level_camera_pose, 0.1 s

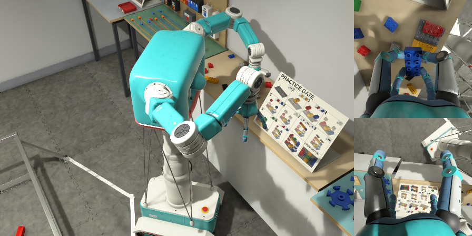R 202 967 1014, -1 100 0, 13 0 99, 126, tips 0 -73 123, 72 0 123, 0 72 123, -72 0 123. L 341 1238 1608, 0 100 0, -3 0 -100, 41, tips 0 27 122, 27 0 122, 0 -28 122, -27 0 122. Base. Camera 1375, -3 67 74, 100 5 0
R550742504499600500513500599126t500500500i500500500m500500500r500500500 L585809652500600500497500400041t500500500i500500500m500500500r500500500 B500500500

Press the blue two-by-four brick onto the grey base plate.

L585809652500600500497500400026t500477489i468500482m500532483r532500481 B500498524
